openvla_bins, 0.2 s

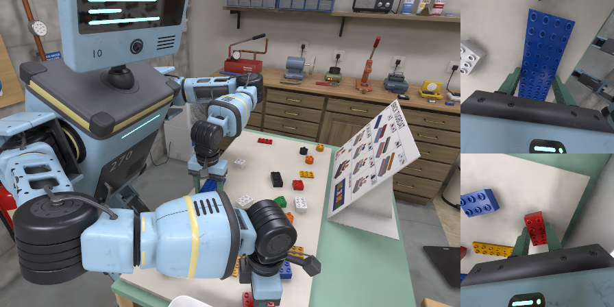R 58 302 547, -3 86 51, 4 52 -86, 30. L -69 124 845, -2 85 52, -96 -16 22, 63. Base. Camera 571, 3 -85 -52

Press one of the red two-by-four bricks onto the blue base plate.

128 128 128 128 128 128 0 128 128 128 128 128 128 175 128 128 128
